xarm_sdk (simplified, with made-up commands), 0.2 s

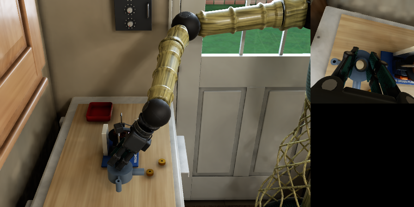R 942 -15 990, 50 -25 -83, -45 -89 0, 31. Base. Camera 1138 869 1738, -30 -81 -51, -94 35 0
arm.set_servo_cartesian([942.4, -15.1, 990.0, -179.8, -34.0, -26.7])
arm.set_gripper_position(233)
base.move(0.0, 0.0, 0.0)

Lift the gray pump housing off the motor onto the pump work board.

arm.set_servo_cartesian([942.6, -12.9, 953.4, -179.6, -34.2, -26.7])
arm.set_gripper_position(149)
